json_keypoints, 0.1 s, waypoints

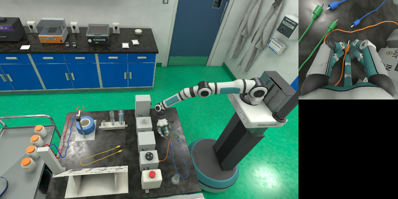R 647 5 24, -18 63 -75, 98 11 -15, 26, tips 0 -21 146, 20 -7 146, 12 17 147, -14 16 147, -19 -7 146. Base. Camera 967 848 1330, -12 -70 -71, -99 10 8
{"arm": {"points": [668.9, -70.5, 114.8, 624.5, 2.6, 27.6, 669.2, 7.6, 20.9], "thumb": [0.0, -20.5, 146.4], "index": [19.5, -6.8, 146.4], "middle": [12.0, 16.6, 146.6], "ring": [-13.6, 16.4, 146.6], "little": [-19.4, -7.2, 146.5]}, "base": [0.0, 0.0, 0.000]}

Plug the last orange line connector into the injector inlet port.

{"arm": {"points": [670.3, -67.0, 110.5, 622.3, 4.4, 23.5, 668.2, 11.3, 16.5], "thumb": [0.0, -20.5, 146.1], "index": [19.5, -6.8, 146.5], "middle": [12.2, 16.5, 146.6], "ring": [-13.3, 17.2, 147.5], "little": [-28.9, -8.8, 149.8]}, "base": [0.2, 0.5, -0.001]}
